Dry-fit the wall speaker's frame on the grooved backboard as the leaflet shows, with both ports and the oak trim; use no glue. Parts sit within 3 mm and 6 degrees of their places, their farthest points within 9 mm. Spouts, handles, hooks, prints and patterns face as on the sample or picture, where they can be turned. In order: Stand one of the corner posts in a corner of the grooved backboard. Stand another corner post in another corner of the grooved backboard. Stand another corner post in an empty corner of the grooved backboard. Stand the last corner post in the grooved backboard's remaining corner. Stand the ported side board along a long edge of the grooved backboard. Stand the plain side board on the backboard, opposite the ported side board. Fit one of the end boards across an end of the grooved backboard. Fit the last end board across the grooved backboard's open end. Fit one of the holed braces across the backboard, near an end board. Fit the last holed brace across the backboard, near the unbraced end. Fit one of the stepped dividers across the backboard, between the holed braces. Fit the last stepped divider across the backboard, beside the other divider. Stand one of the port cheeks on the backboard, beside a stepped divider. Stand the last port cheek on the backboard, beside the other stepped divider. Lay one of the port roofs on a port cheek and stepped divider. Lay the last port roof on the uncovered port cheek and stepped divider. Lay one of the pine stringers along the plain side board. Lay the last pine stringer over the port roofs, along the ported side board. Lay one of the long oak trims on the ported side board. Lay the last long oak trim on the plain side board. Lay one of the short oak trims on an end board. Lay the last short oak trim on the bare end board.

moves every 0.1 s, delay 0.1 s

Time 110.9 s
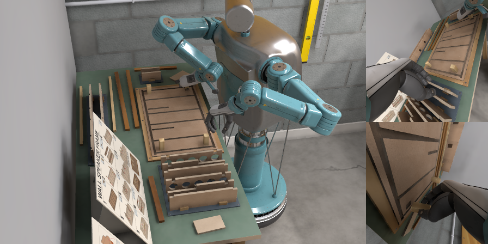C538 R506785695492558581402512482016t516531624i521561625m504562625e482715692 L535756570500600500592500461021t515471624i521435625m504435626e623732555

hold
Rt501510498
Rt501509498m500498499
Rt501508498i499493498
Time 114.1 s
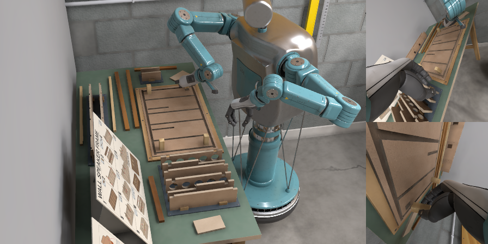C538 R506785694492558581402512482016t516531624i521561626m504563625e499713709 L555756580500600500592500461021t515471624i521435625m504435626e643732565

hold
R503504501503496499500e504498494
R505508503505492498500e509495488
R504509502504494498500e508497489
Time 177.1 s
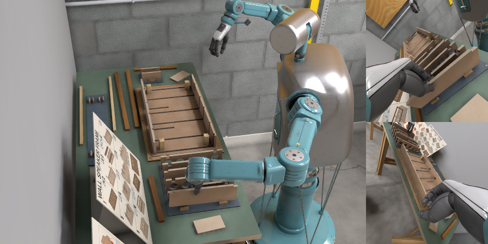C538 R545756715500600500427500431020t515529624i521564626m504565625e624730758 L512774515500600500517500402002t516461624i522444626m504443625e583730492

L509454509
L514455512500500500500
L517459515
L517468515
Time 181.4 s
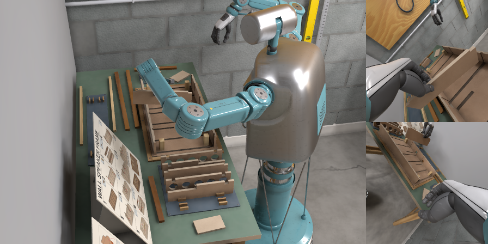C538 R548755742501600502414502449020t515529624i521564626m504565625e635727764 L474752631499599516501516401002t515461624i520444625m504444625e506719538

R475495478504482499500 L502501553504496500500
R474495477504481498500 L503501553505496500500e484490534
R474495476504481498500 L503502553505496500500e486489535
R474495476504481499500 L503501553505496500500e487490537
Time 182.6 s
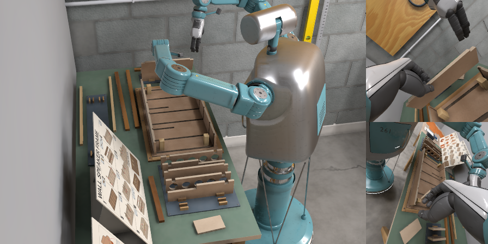C538 R516749713499598520478519404020t515529624i521564626m504565625e583709754 L478756694496595531515531406002t515461624i520444625m504444625e494710586

R475494475504481499500 L499511504501499500500
R475495476504482499500e462494469
R475495477504482499500e464494466
R477497479504483499500e469497467
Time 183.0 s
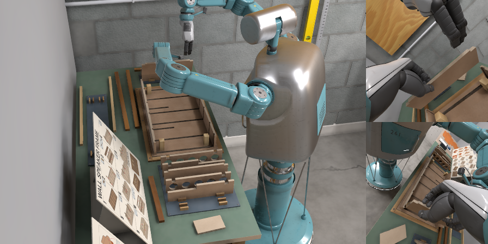C538 R505747704495597525505525403020t515529624i521564626m504565625e567706741 L477759695496595531516531406002t515461624i520444625m504444625e494712587

R485505485503488499500e479503478
R492513493502494500500e488505490
R497511499
R499504500
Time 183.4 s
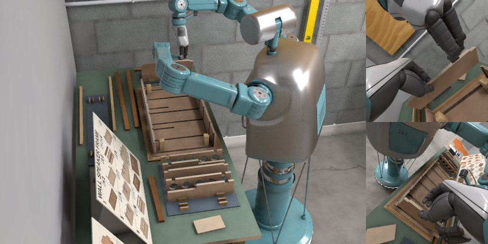C538 R501750700493596527516528405020t515529624i521564626m504565625e561708735 L477758695496595531516531406002t515461624i520444625m504444625e494711587

hold
hold
hold
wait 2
R500506500 L500502500500501500500
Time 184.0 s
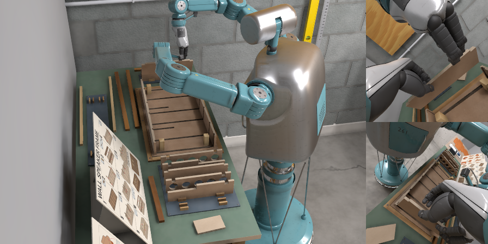C538 R501750700493596527516528405020t515529624i521564626m504565625e561708735 L477758695496595531516531406002t515461624i520444625m504444625e494712587

R501513500 L500505500
R501519500 L500506499500502500500
R500520500 L500504499
R500519499500499500500 L500502499
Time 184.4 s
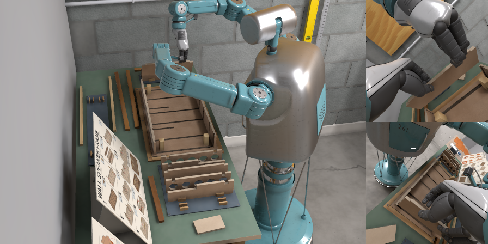C538 R501756700493596527516528405020t515529624i521564626m504565625e561711737 L478760695497595531513531406002t515461624i520444625m504444625e493714587

R500516499
R500509500 L500500500
hold
hold
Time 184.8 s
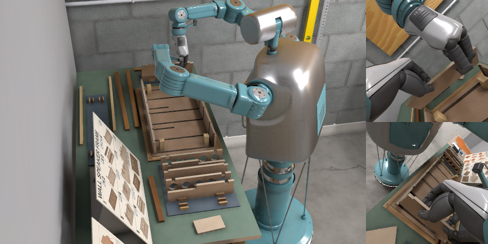C538 R501761699493596527516528405020t515529624i521564626m504565625e561713737 L477761695497595531513531406002t515461624i520444625m504444625e493714587

Rt500503500i500497500m500498500
Rt500505500i500494500m500496500
Rm500496500 Lt503468484i499524488m500511495
Rt500504500i500494500m500496500
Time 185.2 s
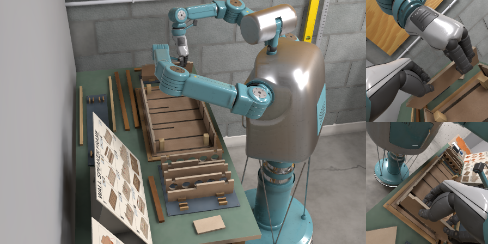C538 R501761699493596527516528405013t515533624i521560626m504562625e561713738 L477761695497595531513531406002t515461624i520444625m504444625e493714587

Rt500504500i500494500m500496500
Rt500504500i500499499m500496500 Li497522489m502510495
Rt499500500m500495500
Rt500501500i500498499m500501500
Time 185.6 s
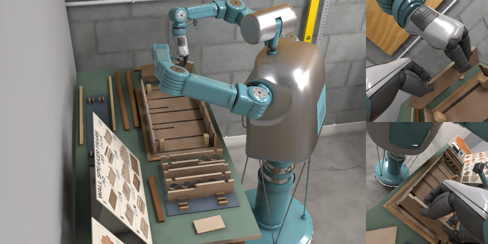C538 R501761699493596527517528405007t515536625i521558625m504557626e561713738 L477761695497595531514531406002t516461624i523444625m504444625e493714587

Rt501513496i500488497m500497498 Lm500511494
Rt503527489i499480493m500492496
Rt504534482i498475488m501488494
R500501500
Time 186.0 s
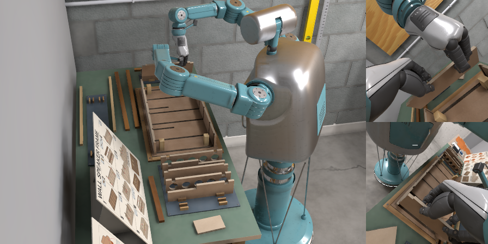C538 R501761699493596527516528405003t516538624i522555626m504556625e561713738 L477761695497595531514531406002t516462624i523444625m503444625e493714587

Rt504534483i497475488
hold
Rm500489495
hold
L500500500500501500500
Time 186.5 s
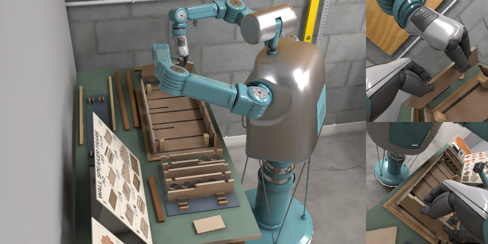C538 R501761699493596527516528405003t516538624i522555626m505556625e561713738 L477761695497595531514532406002t516462624i523444625m503444625e493714587

hold
hold
hold
R500505500498501499500e499501500 L500506500498501499500
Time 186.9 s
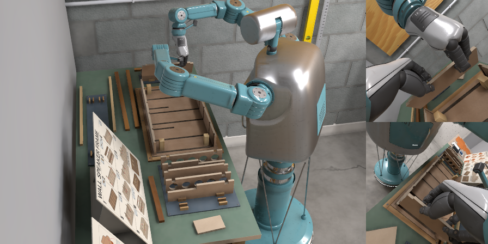C538 R501761699493596527516528405003t516538624i522555626m505556625e561713738 L477761695497595531513532406002t516462624i523444625m503444625e493714587

R499511500497501499500e499504501 L499511500497501499500m501510495
R499511500 L499512501498501499500
R500507500 L500507501
R500504500 L500503500
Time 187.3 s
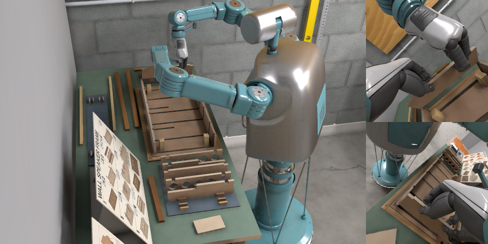C538 R501765699494597524516525404003t516538624i522555626m505556625e561715738 L477765695498596529512529405002t516462624i523444625m503444625e493716588

R500502500 L500502499
R501501500500500499500 L501501500
L502501500500500499500
R500501500500500498500 L501502500500500498500
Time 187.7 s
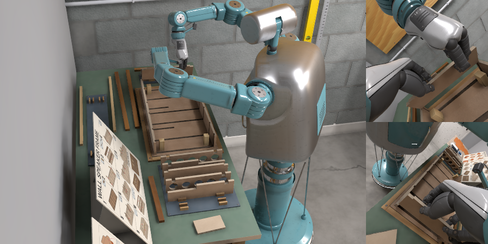C538 R501765699495597524516525404003t516538624i522555626m505556625e561715738 L477765695498596529513529405002t516462624i523444625m503444625e493717588

R499501499501500497500 L499503499500500497500
R499501497 L499503497
R500500496499500499500 L500502496499501499500
R500500501494500499500 L500501501494501499500
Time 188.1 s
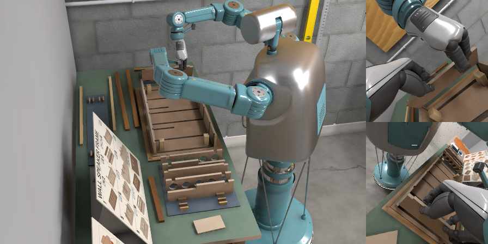C538 R501766698497597524516524404003t516538624i522555626m505556625e559716736 L477766694501596529513529405002t516462624i523444625m503444625e492718587

R499499507489500499500 L499500507489500498500
R498500511487499498500 L499501511487500498500
R498502511487499498500 L499502511487500498500
R499504510488500498500 L499503510487500498500
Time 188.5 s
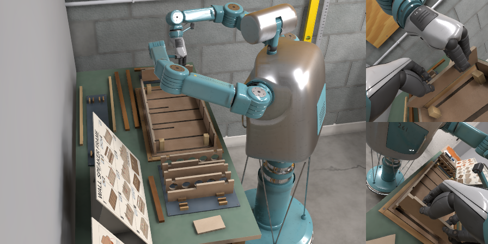C538 R500766701500600508517508402003t516538624i522555626m505556625e560721739 L476767697504599513514512402002t516462624i523444625m503444625e494717597

R499505510489500498500t505534482i497475487m500489494 L500504510489501498500
R500505507493500499500 L501504507493501498500
hold
L501501500500500500500
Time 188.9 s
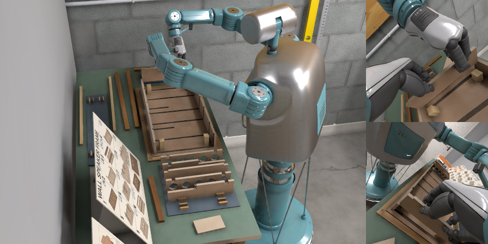C538 R500767703501600497517497402003t516538624i522555626m504556625e560725740 L476768699506600502514501401002t516462624i523444625m503444625e497717606

hold
hold
R500507501500500500500 L500506501499500500500
R500514501499500501500 L500513501
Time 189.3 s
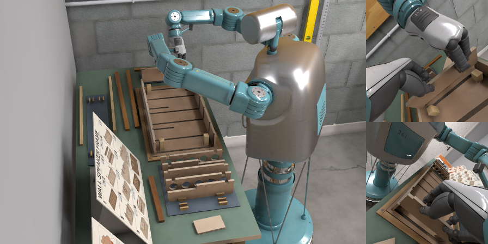C538 R500768703501600497517497401003t516538624i522555626m504556625e560725740 L476768699506600502514501401002t516462624i523444625m503444625e497717606

R500520501 L501519502499501501500t502467483i496523488m501509496e500505503
R501522501e502508503 L502522501
R502522501e501507502 L502522501
R503521501 L502522501500500499500
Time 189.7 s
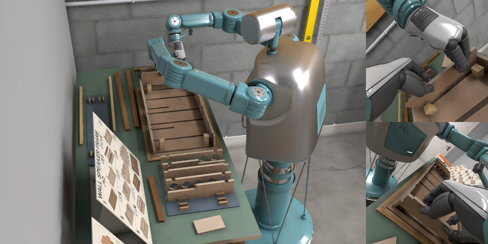C538 R499775703500600496517496401003t515538624i522555626m504556625e560728741 L476775699504600501514501401002t515462624i522444625m504444625e496720606

R503520501500499499500 L503520501
R502517501 L502517501
R502511500 L501512500
R502507500 L501508500
